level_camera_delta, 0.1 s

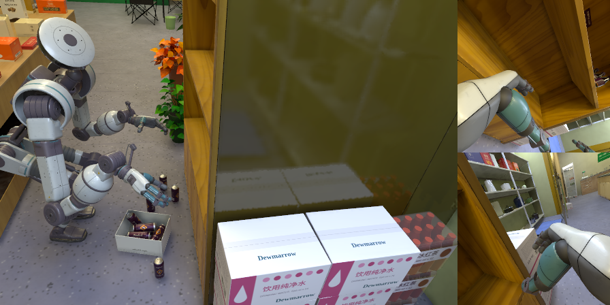R -201 883 970, 80 58 16, 29 -14 -95, 82, tips 22 7 154, 30 110 154, 6 109 155. L -359 906 1504, 36 -1 -93, -93 -14 -35, 119, tips 21 13 152, 30 -130 154, 6 -130 154. Base. Camera 1657, 4 56 83, 100 -7 0

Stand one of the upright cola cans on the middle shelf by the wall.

R485557509502492507500t500499500i500500500m500500500 L500500500 B500500500
